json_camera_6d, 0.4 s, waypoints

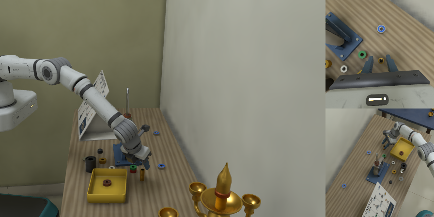R -84 232 1331, 23 67 70, 84 23 -49, 38. Camera 767, 6 -93 -36
{"arm": {"position": [-0.084, 0.232, 1.331], "rotation": [0.497, -0.703, 0.510, 0.838, 0.234, -0.494], "gripper": 0.038}}

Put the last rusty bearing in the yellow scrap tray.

{"arm": {"position": [-0.109, 0.112, 1.377], "rotation": [0.121, -0.770, 0.627, 0.993, 0.086, -0.086], "gripper": 0.041}}
